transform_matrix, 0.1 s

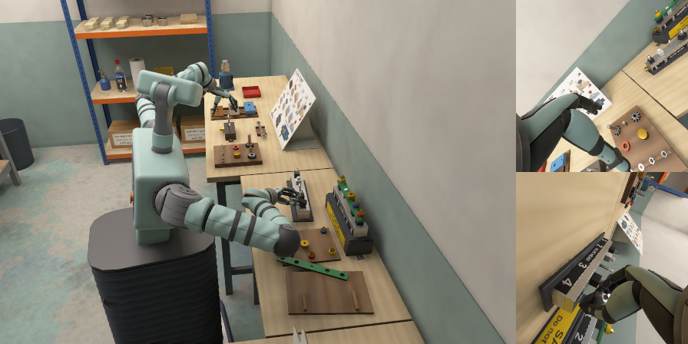R 517 -43 81, 87 -28 -41, 33 94 5, 17, tips 13 25 104, 17 54 105, 3 54 105. L 351 423 265, 0 0 -100, -100 0 0, 81, tips 13 10 103, 18 -89 104, 3 -90 105. Base. Camera 57 -1152 1002, 22 80 -55, 96 -28 -1
right matrix: -0.374 0.325 0.869 0.517 0.181 0.944 -0.275 -0.043 -0.910 0.054 -0.412 0.081; gripper: 0.017; thumb: 0.013 0.025 0.104; index: 0.017 0.054 0.105; middle: 0.003 0.054 0.105
left matrix: -0.001 -1.000 -0.002 0.351 -1.000 0.001 -0.002 0.423 0.002 0.002 -1.000 0.265; gripper: 0.081; thumb: 0.013 0.010 0.103; index: 0.018 -0.089 0.104; middle: 0.003 -0.090 0.105
base: 0.000 0.000 0.000

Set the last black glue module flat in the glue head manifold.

right matrix: -0.398 0.516 0.759 0.517 0.408 0.840 -0.358 -0.042 -0.822 0.167 -0.545 0.090; gripper: 0.002; thumb: 0.015 0.045 0.097; index: 0.017 0.042 0.101; middle: 0.003 0.046 0.102
left matrix: -0.001 -1.000 -0.001 0.351 -1.000 0.001 0.000 0.423 0.000 0.001 -1.000 0.265
